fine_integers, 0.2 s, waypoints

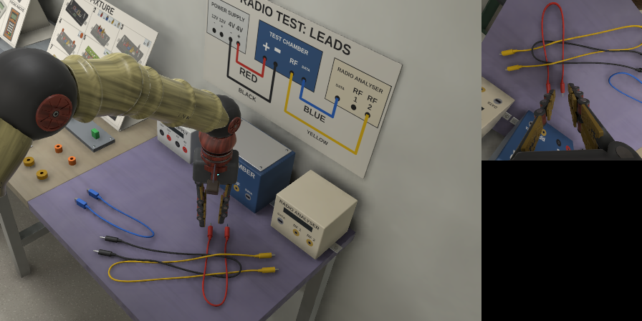R 647 64 69, 1 0 -100, -72 69 0, 29. Camera 100 -492 918, 56 50 -66, 72 -69 9
64711,6351,6932,-12278,28835,7,2861

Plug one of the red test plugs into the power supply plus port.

64643,6301,5553,-12109,28884,97,2861
